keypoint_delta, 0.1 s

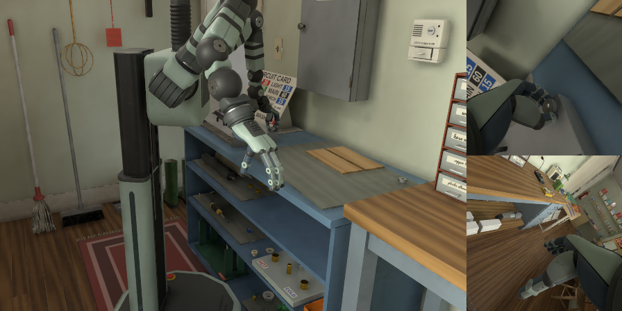R 60 318 768, 0 100 0, 69 0 -72, 81, tips 13 -10 103, 18 89 104, 3 90 105, -11 90 102. L 182 500 1789, -1 100 0, -77 -1 -63, 20, tips 14 -22 104, 21 -56 105, 5 -54 105, -8 -34 50. Base. Camera 566, 0 33 94, 100 -1 0

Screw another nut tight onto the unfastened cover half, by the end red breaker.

R500500500 L501499500507501518493501484t500481494i498511497m500510496r500499498 B500500500
